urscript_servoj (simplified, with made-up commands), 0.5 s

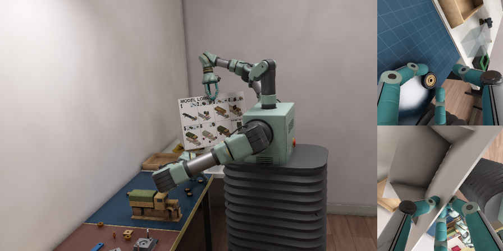R joints 142 49 -131 61 -115 154 -6, 446 -437 394, -17 20 -97, -63 73 26, 0, tips 0 -8 146, 5 5 146, -5 5 146. L joints 67 28 -92 116 -132 44 -3, 409 -98 33, 9 -76 -64, 7 -64 77, 47, tips 0 32 147, 27 -16 146, -27 -15 146. Torso joints 319. Base. Camera -261 1431 704, 41 -88 -23, -91 -41 -8
right: servoj([2.4739, 0.8467, -2.2825, 1.0655, -2.0024, 2.6820, -0.1106])
right: rq_move(255)
right: set_thumb([0.000, -0.008, 0.146])
right: set_index([0.005, 0.005, 0.146])
right: set_middle([-0.005, 0.005, 0.146])
left: servoj([1.1746, 0.4838, -1.6022, 2.0183, -2.2966, 0.7670, -0.0496])
left: rq_move(171)
left: set_thumb([0.000, 0.032, 0.147])
left: set_index([0.027, -0.016, 0.146])
left: set_middle([-0.027, -0.015, 0.146])
set_torso([0.319])
set_base([0.000, 0.000, 0.0000])

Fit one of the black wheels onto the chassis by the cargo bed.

right: servoj([2.4779, 0.8425, -2.2880, 1.0611, -2.0024, 2.6872, -0.1176])
right: rq_move(206)
right: set_thumb([0.000, 0.015, 0.130])
right: set_index([-0.022, -0.013, 0.121])
right: set_middle([0.021, -0.012, 0.123])
left: servoj([1.1577, 0.4814, -1.6112, 2.0026, -2.3035, 0.7497, -0.0564])
left: rq_move(170)
left: set_thumb([0.000, 0.031, 0.146])
left: set_index([0.028, -0.016, 0.146])
